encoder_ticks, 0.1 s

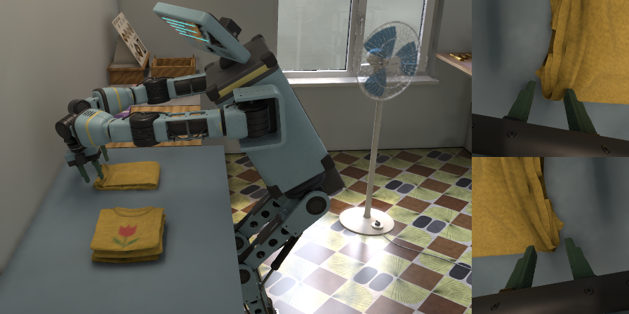R joints 111 3 -81 36 90 -98 -57, 620 -84 47, -27 9 -96, 96 1 -27, 42. L joints 114 -1 -93 32 -79 95 -58, 617 63 44, -28 -6 -96, -96 3 28, 42. Torso joints 364. Base. Camera 228 1772 853, -6 -91 -40, -100 7 0
3310,2086,1129,2459,3077,930,1397,42,3347,2041,995,2417,1146,3130,1387,42,364,0,0,2048

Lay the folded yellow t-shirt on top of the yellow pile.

3307,2095,1129,2478,3074,936,1407,42,3345,2044,994,2424,1144,3124,1390,42,364,0,0,2048
